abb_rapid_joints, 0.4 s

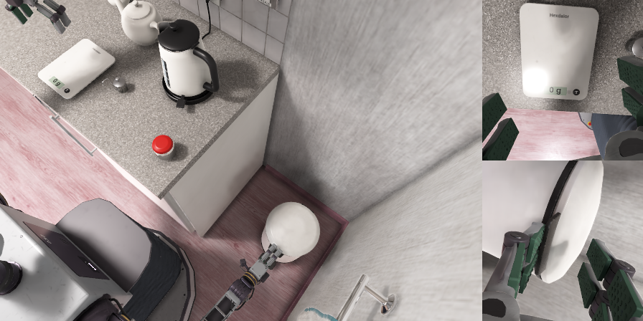R joints -19 17 5 84 15 7 94, 528 -437 378, 95 -10 -30, 30 -3 95, 50. L joints 151 50 -127 70 -61 115 -146, 531 454 1122, 0 0 -100, 34 -94 0, 112. Torso joints 92. Camera 304 -419 1765, 32 24 -92, 61 -79 1
T_ROB_R: MoveAbsJ [-19.4,17.0,4.5,83.8,14.9,6.6,94.1], vmax, fine, tool0;
T_ROB_R: g_MoveTo 50.1;
T_ROB_L: MoveAbsJ [151.2,50.0,-127.3,69.6,-60.8,114.9,-146.5], vmax, fine, tool0;
T_ROB_L: g_MoveTo 112.0;
Set_torso [92.1];

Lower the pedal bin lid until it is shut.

T_ROB_R: MoveAbsJ [-18.6,17.1,3.9,81.7,15.0,8.4,94.1], vmax, fine, tool0;
T_ROB_R: g_MoveTo 50.0;
